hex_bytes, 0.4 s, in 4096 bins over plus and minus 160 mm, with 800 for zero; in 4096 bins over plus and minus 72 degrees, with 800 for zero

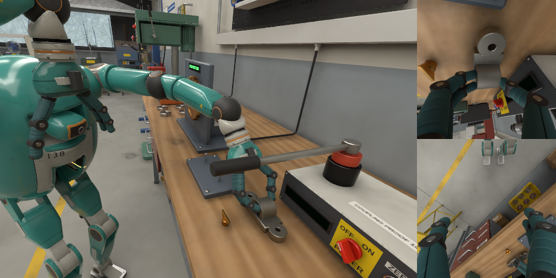R -265 177 374, 0 100 0, 42 0 91, 126, tips 0 -75 146, 12 74 147, -12 74 147. L 144 328 373, 39 81 -43, 87 -19 45, 36, tips 0 30 145, 12 -23 146, -12 -23 146. Camera 375, 2 41 91, 100 -5 0

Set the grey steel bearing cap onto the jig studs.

80080080080080080000080080080080080080080080080074A83F692800800800D86800800800800800800800800800
